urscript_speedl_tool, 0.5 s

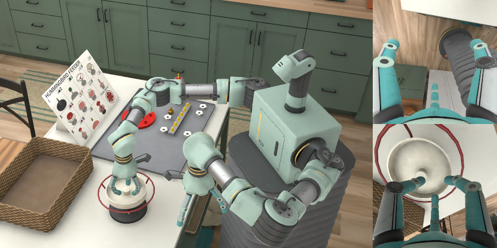R -205 1210 1121, 0 100 0, -2 0 -100, 45, tips 0 -30 146, 27 15 147, -26 15 146. L 44 1038 895, 0 100 0, -36 0 93, 142, tips 0 82 147, 71 -41 147, -71 -41 147. Base. Camera 1362, 1 63 78, 100 -1 0

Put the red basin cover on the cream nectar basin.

speedl(in_tool([0.000, 0.001, 0.000, 0.00, 0.00, 0.00]), a=5) # right
rq_move(175) # right
set_thumb([0.000, 0.000, 0.000]) # right
set_index([0.000, 0.000, 0.000]) # right
set_middle([0.000, 0.000, 0.000]) # right
speedl(in_tool([0.000, -0.001, 0.000, 0.00, 0.00, 0.00]), a=5) # left
rq_move(0) # left
set_thumb([0.000, 0.000, 0.000]) # left
set_index([0.000, 0.000, 0.000]) # left
set_middle([0.000, 0.000, 0.000]) # left
set_base([-0.004, -0.004, 0.020])
